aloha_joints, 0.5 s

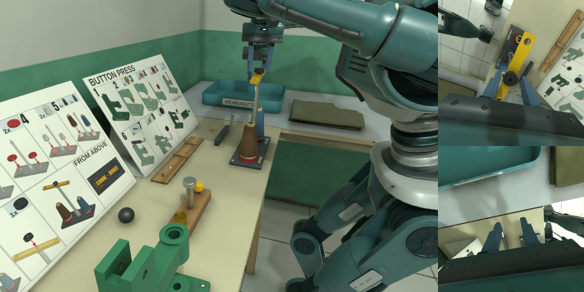R joints 113 74 -118 104 -85 83 -62, 420 -399 180, 0 0 -100, -100 -1 0, 39. L joints 105 -5 -88 85 -75 92 11, 367 -118 278, 0 -1 -100, 98 20 0, 40. Torso joints 415. Base. Camera 236 730 445, 25 -86 -45, -96 -29 3
[1.834, -0.084, -1.537, 1.476, -1.312, 1.599, 0.196, 0.36, 1.980, 1.290, -2.062, 1.816, -1.489, 1.454, -1.090, 0.35, 0.415, 0.000, 0.000, 0.000]

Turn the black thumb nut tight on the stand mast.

[1.903, -0.084, -1.609, 1.477, -1.238, 1.532, 1.220, 0.36, 1.980, 1.290, -2.062, 1.816, -1.489, 1.454, -1.090, 0.35, 0.415, 0.000, 0.000, 0.000]
